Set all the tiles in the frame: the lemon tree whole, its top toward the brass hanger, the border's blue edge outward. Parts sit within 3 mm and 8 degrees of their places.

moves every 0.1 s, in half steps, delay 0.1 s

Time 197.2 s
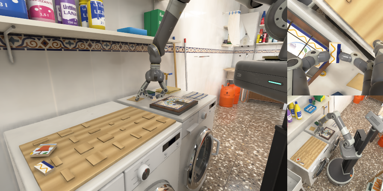C516 R516565467495600497401496514019t500477658i530600675m500519660r470600675e554422413

R571508581504560499500
R560506572504552499500
R553508560502544499500
R537508542502532499500
R524510529502522500500
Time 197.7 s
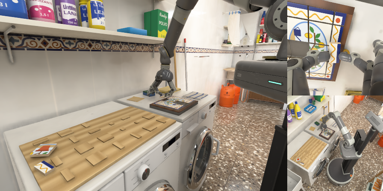C516 R533567487496600501420496560019t500477658i530600675m500519660r470600675e558427419

R515514516502512500500
R508518508502506499500
R501518502
R498514500
R500506500
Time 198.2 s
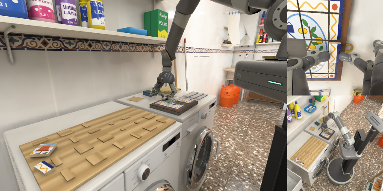C516 R535571490497600502425496566019t500477658i530600675m500519660r470600675e558431422

hold
R500500500
hold
R500500500500502502500
R500502500
R500506500498500500500
